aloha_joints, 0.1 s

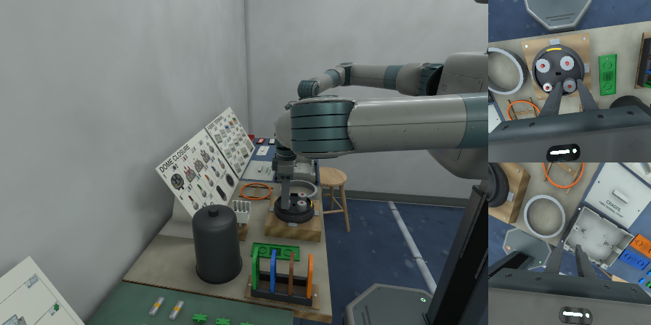R joints 89 59 -94 122 -94 86 44, 505 -303 168, 0 0 -100, 34 -94 0, 30. L joints 92 19 -108 102 -92 72 84, 565 35 105, 0 0 -100, -2 100 0, 38. Torso joints 746. Base. Camera 522 797 601, 21 -89 -41, -98 -21 -4
[1.611, 0.334, -1.887, 1.776, -1.601, 1.264, 1.466, 0.30, 1.549, 1.024, -1.639, 2.132, -1.632, 1.501, 0.767, 0.23, 0.746, 0.000, 0.000, 0.000]

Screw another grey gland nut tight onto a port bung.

[1.607, 0.333, -1.881, 1.775, -1.603, 1.271, 2.055, 0.30, 1.549, 1.024, -1.639, 2.132, -1.633, 1.500, 0.767, 0.23, 0.746, 0.000, 0.000, 0.000]
